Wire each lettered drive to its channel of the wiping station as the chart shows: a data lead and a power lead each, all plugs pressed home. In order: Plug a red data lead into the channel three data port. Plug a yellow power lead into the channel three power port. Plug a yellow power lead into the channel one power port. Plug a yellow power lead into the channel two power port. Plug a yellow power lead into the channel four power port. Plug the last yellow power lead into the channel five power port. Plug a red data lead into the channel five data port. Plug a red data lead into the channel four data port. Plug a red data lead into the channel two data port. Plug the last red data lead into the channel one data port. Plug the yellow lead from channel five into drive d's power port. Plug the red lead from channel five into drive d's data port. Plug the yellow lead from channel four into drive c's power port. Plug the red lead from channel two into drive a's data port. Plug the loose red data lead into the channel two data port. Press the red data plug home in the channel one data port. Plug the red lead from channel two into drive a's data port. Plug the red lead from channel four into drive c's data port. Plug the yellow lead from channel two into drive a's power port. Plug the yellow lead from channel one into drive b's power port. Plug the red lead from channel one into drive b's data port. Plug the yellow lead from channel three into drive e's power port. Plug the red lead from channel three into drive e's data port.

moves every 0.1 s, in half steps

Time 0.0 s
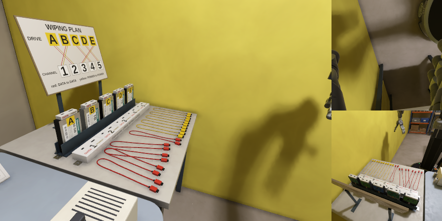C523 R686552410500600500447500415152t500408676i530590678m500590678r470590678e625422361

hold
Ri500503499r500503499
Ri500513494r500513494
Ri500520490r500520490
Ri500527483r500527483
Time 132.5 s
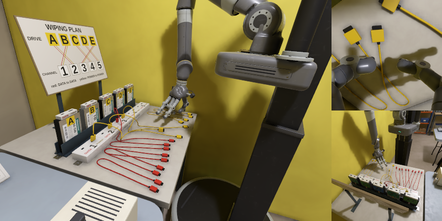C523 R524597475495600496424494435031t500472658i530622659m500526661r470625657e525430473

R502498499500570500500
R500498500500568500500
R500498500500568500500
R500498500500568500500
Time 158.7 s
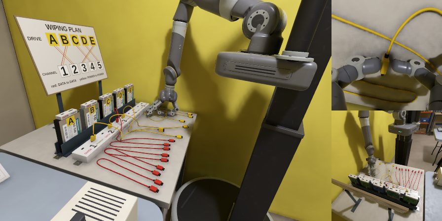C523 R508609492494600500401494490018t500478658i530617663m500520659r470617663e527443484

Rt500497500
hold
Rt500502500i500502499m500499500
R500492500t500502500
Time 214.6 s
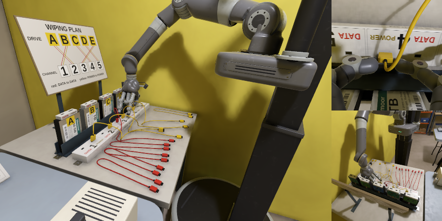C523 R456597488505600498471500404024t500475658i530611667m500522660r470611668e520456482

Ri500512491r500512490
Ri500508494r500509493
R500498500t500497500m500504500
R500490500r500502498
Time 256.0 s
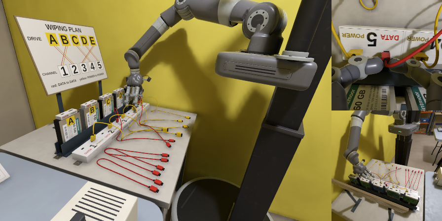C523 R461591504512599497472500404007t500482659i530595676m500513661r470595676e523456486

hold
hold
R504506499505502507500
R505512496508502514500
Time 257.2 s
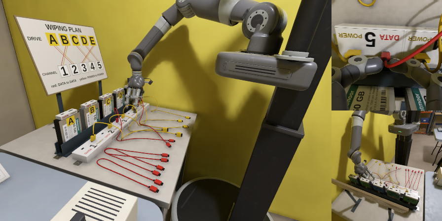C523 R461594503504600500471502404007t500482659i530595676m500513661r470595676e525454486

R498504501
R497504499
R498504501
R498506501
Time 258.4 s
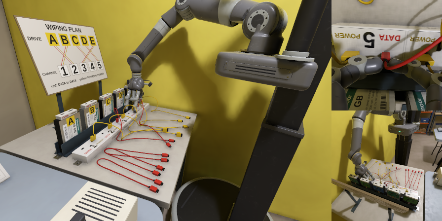C523 R460597503504600501471502404007t500482658i530595676m500513660r470595676e524457486

R502506499
R500502500
R500500500t500510494i500508496m500485491r500508496
Rt500503497i500517491m500496496r500517491
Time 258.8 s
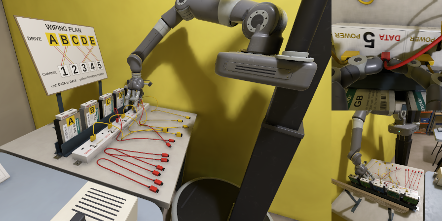C523 R460597503504600500471502404007t500482659i530596675m500513661r470596676e524457486

Rt500499499i500523487m500504499r500522487
Rt500498499i500517489m500505499r500519487
Ri500513490m500506501r500514489
Ri500505496m500503501
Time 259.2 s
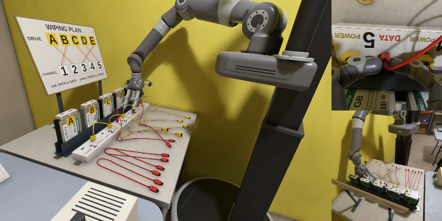C523 R460597503504600500471501404011t500481658i530617663m500516659r470618662e524457486

Ri500508493
Ri500504496r500502498
hold
hold
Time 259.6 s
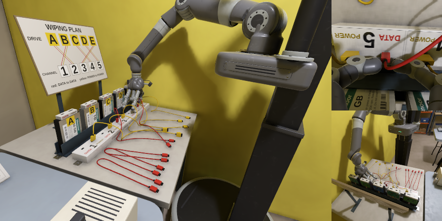C523 R460597503504600500471502404014t500481657i530624658m500518660r470624657e524457486

R500488500t500496500m500504500
R502474499m500505500
R504454500m500504500
R509438496500502500500m500501500e520452501
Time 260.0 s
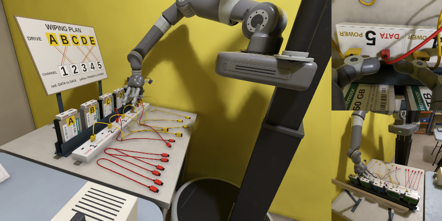C523 R461591503504600500471502404021t500477658i530625657m500522660r470625657e525452486

R517436483500512500500e525442499
R526444466499524498500m500499500e519438488
R529466443497544499500e508442477
R532488423498564501500
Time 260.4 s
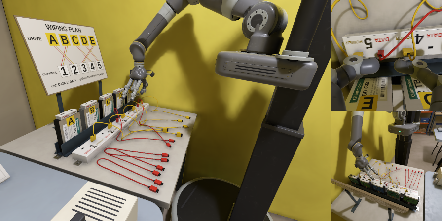C523 R465580498504600500458502409021t500477657i530625657m500521660r470625657e529438483

R534500416498570501500
R533498414498570501500
R533498414498570501500
R533498414498572501500
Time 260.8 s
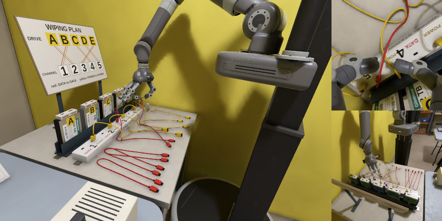C523 R473579477501600497413500450021t500477657i530625657m500521660r470625657e526428473

R534498416501572502500
R532498417501570502500
R531500415498570501500
R533504414500570500500
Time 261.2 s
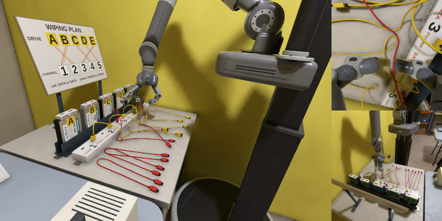C523 R479579460498600498400498497021t500477657i530625657m500521660r470625657e521420457

R533508414503570501500
R532512412501570502500
R533516414500570500500
R534520416502570499500
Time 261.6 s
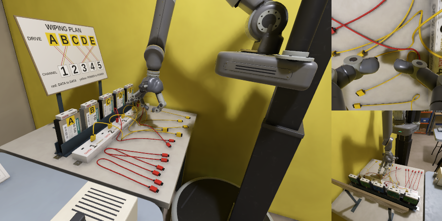C523 R488582439496600500417497556021t500477657i530625657m500521660r470625657e515417436

R533524414502570499500
R530524413503570501500
R531524415503570501500
R534526416502568499500
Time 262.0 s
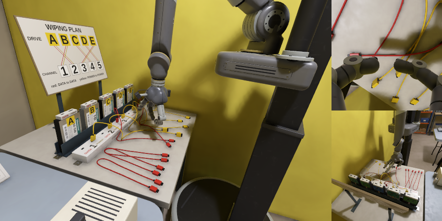C523 R494586422497600503453496588021t500477657i530625657m500521660r470625657e510420414

R531526415502568499500
R533524414502570499500
R532522417502568499500
R529522424502562499500
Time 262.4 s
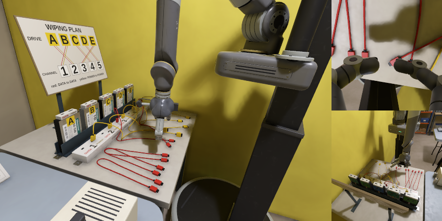C523 R502593401500600506513494599021t500477657i530625657m500521660r470625657e510425394

R519518445500544500500
R512510465500528500500
R507504484
R502500495497502499500
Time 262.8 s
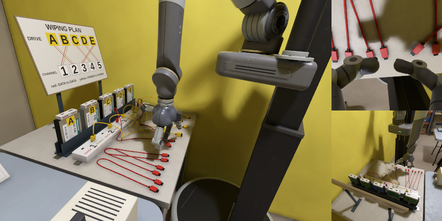C523 R505595392502600506537493593021t500477657i530625657m500521660r470625657e511428385

hold
hold
R500508500
R499518498500498500500
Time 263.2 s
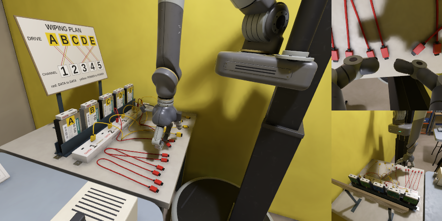C523 R505595392502600505537494593021t500477657i530625657m500521660r470625657e510428387

R500534500
R500546500500498500500
R499548498501496502500
R499544498
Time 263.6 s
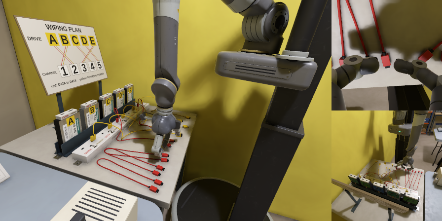C523 R505605392502600506535494594021t500477657i530625657m500521660r470625657e505437388

R500532500
R500516500500500500500
R500506500
Rt500500501
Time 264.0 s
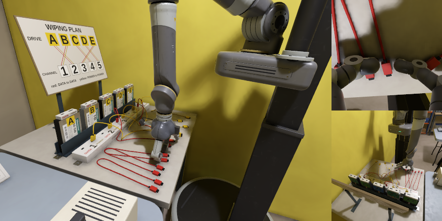C523 R505610392502600506534494594020t500477657i530625657m500521660r470625657e503442389

Rt500499502
hold
R504500500
R508502499
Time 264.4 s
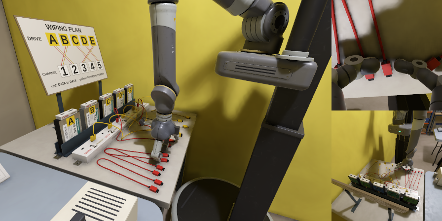C523 R505610392502600506534494594020t500477657i530625657m500521660r470625657e503442390

R510502498t500499502
R511502500t500498502
Rt500504501m500495500
hold
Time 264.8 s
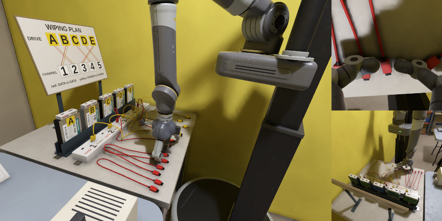C523 R506610392502600506534494594019t500477658i530625657m500520660r470625657e502442390

Rt500505500m500495500
Rt500504499m500495500
Rt500504499m500495500
Rt500501498m500497498
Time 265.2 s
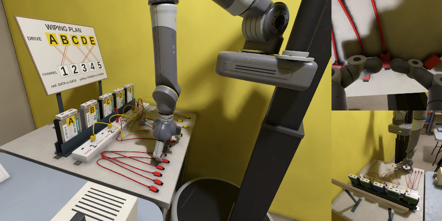C523 R506610392502600506534494594011t500481659i530625657m500515661r470625657e502442390

Rt500503498i500496504m500494497r500496503
Ri500494505r500495505
R500494500i500493506r500495504
R500482500i500496503r500494505
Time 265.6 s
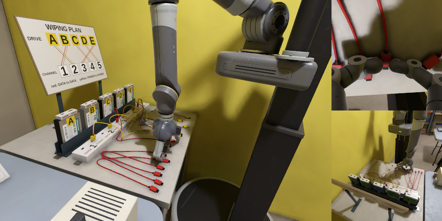C523 R506609392502600506534494594008t500482658i530619662m500513659r470621661e503442390

R497464499t500503498i500496503m500495498r500496503
R496446500t500504498i500496503m500494498r500496503
R496444501t500505498i500496503m500494497r500496503
R496458501i500496503m500493496r500496503
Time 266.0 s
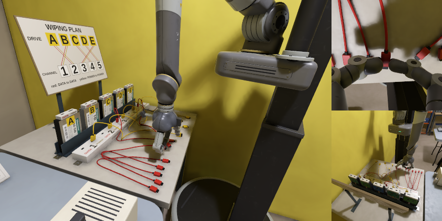C523 R505601391502600506534494594008t500482658i530616664m500513660r470616664e508431387

R498476501t500506497i500496503m500491496r500496503
hold
Rt500507496i500496502m500490494r500496502
hold
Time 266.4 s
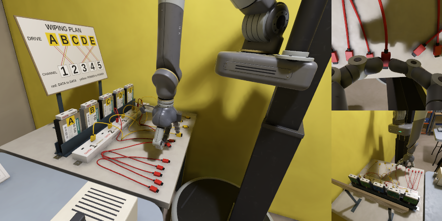C523 R505596392502600506534494594007t500482658i530610668m500513660r470611668e511428386

Rt500508495i500496502m500488493r500496502
R502506499
R502520499t500509495i500497502m500487492r500497502
R502538499t500510495i500496502m500486492r500496502
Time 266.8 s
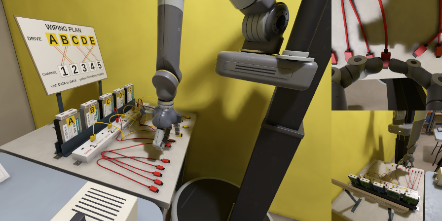C523 R505598391502600506534494594007t500482658i530607670m500513660r470607670e509430386

R503556501
R503556501t500511494i500496502m500485491r500496502
R500536500i500497502m500484490r500497502
R502516499t500506497i500499501m500491496r500499501
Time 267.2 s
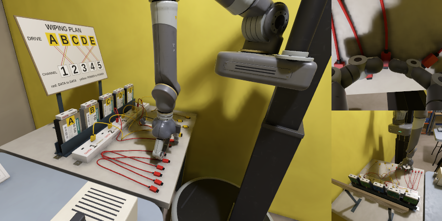C523 R506609392502600506534493594007t500482659i530603672m500513660r470602672e503441389

R502506499t500500499i500501500m500499500r500502499
Rt500498500m500501500
Rt500497500m500503499
Rt500495500i500499500m500505499
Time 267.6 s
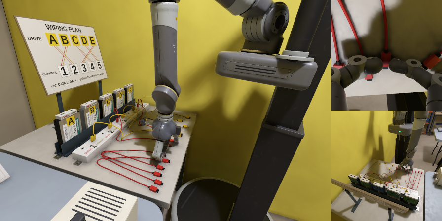C523 R506609391502600507534493594009t500481658i530605671m500514660r470604671e504442387

Rt500497500i500506496m500505500r500507496
Ri500515490r500513492
Ri500518487r500513491
R498500501t500501499i500516487r500512491
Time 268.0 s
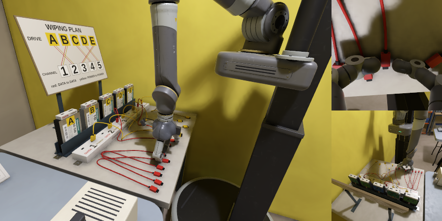C523 R506610391502600506534493594017t500478658i530617663m500518660r470615665e503442388

R494500502t500501500i500508494r500509493
R491500504i500503498
R487500505
R487500505r500501499
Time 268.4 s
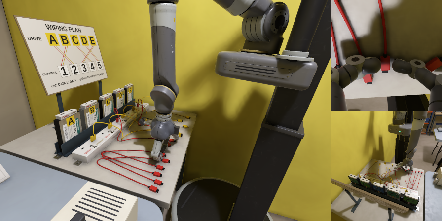C523 R504610392502600506534494594016t500479658i530626656m500518660r470624658e503442389

R491500504
R494500502
hold
hold
Rt500504500m500496500
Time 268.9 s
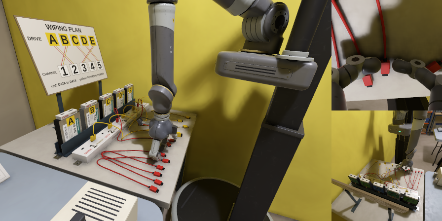C523 R503610393502600506534494594016t500479658i530625657m500518660r470625657e503442389

Rt500505500m500495500
Rt500505500m500495500
Rt500504500m500495500
Rt500501498i500499501m500496498r500499501
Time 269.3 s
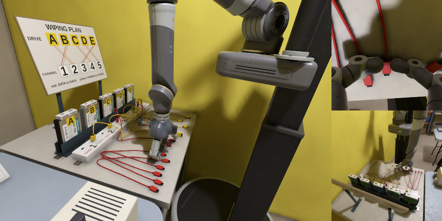C523 R503610393502600506534494594009t500483659i530625657m500515661r470625657e503442389

Rt500501498i500497502m500495497r500496504
R500498500t500503498i500496503m500494497r500494505
R500488500i500497503r500496504
R500476500i500494505
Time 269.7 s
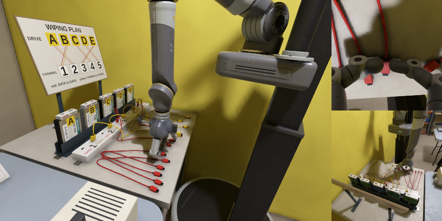C523 R502608393502600506534494594008t500483658i530621660m500514660r470620661e503441389

R500456500t500504498i500493505m500494497r500497503
R501442502
R500450500t500505497i500495503m500492496r500498501
R500468500t500506497i500496503r500499500
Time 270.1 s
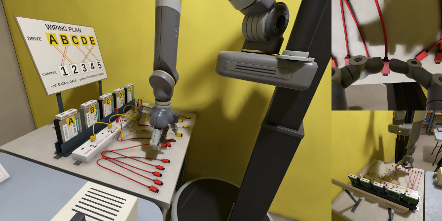C523 R502597393502600506534494594007t500483658i530613666m500513660r470614666e509430386

R500484500i500496503m500491495r500501499
Rt500507496i500496503m500490495r500502498
hold
Rt500508495i500497502m500488494r500503498
Ri500497502
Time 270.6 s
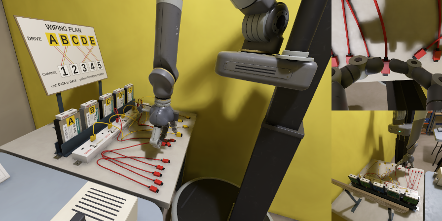C523 R502596393502600506534494594007t500483658i530608669m500513660r470610669e511429385

R500500500500498500500t500509495i500496502m500487493r500503498
R498494505500490500500
R495484510500478500500t500510494i500496502m500485492r500499501
R490470519500460500500
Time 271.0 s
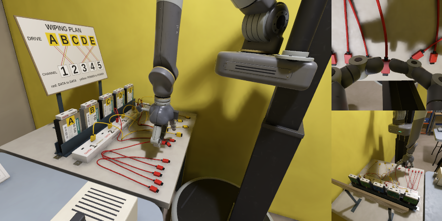C523 R502594394502600506526494596007t500483658i530604671m500513660r470613667e511427386

R485458527500444500500t500511494i500496502m500484491r500498501
R485454534500434500500
R484452536502430499500t500512493i500496502m500483490r500497502
R481454535502432499500t500512492i500496502m500482489r500494504
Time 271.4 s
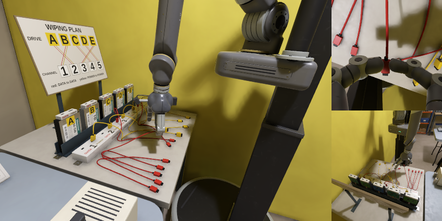C523 R498584401498600506477493597007t500483659i530600673m500513660r470610668e516418392

R480456536500432500500
R476464544500430500500t500513492i500497502m500481489
R474474549500432500500
R470484555501432502500
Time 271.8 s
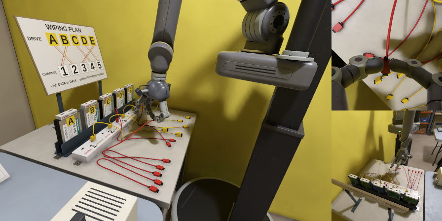C523 R494577409495600505435493576007t500483659i530597675m500513660r470605672e519411403

R464492561501432502500i500498501r500498501
R460502567499432503500
R456510573499432503500
R456512573499432503500r500498501
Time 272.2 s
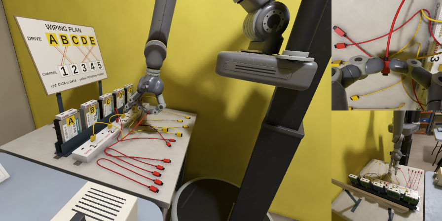C523 R484576425491600501403491525007t500483659i530595676m500513660r470603673e516412423

R457512571497434503500
R456512569496436501500e510534631
R458514568496436501500r500498501e517540631
R457514571496434501500
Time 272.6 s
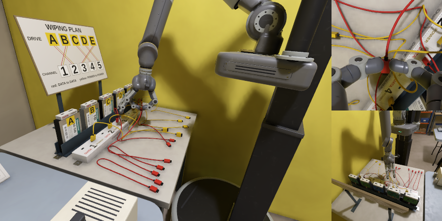C523 R475579438491600495402491480007t500483659i530595676m500513660r470602674e518420450

R456512573496432501500
R454512574496434501500
R455514571494436502500
R457514566496436501500e523574581
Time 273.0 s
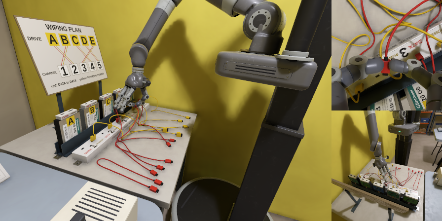C523 R465582454495599489425489434007t500483659i530595676m500513660r470601674e524433475

R457512566496436501500m500480488r500498501e515572561
R460514563496438500500e507574546
R472518556495440493500e494574528
R496524540492450484500e478566504
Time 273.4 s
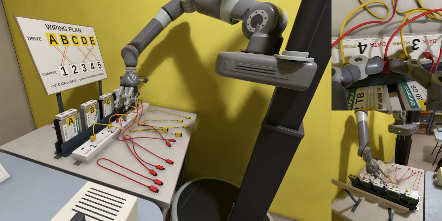C523 R456585470505599484470486406007t500483659i530595676m500513660r470600675e525450486

R533530507487464471500e464560486
R560538483485476461500e458560475
R566544476488482458500e458566469
R555548481491488465500e462566470
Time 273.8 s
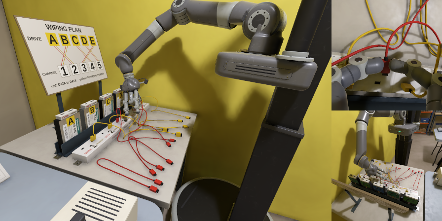C523 R466592470530593477486481403007t500483659i530595676m500513660r470599675e517465482

R526548490495494481500e473556476
R501538497500500496500e487538488
R488516502505504507500
R481494505508508514500
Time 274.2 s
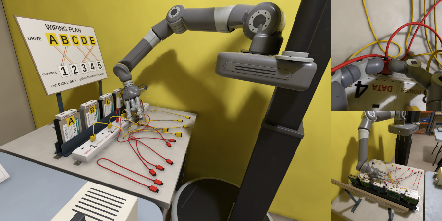C523 R470601468540588476487480403007t500483659i530595676m500513660r470599675e514472479

R481484507512512519500
R481484505513512523500
R481484505513514523500
R483484505511514523500
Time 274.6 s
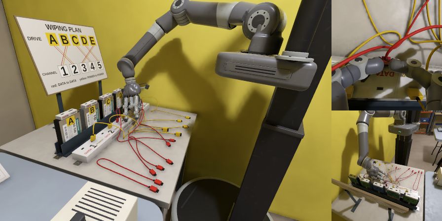C523 R465598469524595481480486403007t500483659i530595676m500513660r470599675e519462483

R486482503511510522500
R486480503510508515500
R483480505507506508500
R473480508507502502500
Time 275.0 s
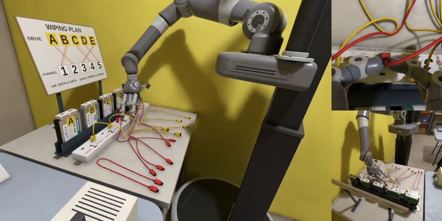C523 R462594470511599487475490404007t500483659i530595676m500513660r470599675e521453483

R460486513510502498500
R454492514513504499500
R463496510510504498500
R479498506508502499500
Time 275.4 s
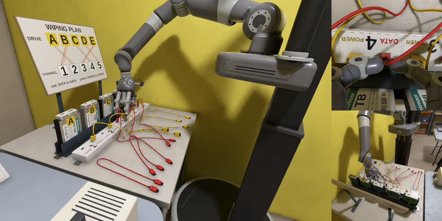C523 R453591473512599495472498404007t500483659i530595676m500513660r470599675e516454477

R491500504
hold
hold
hold
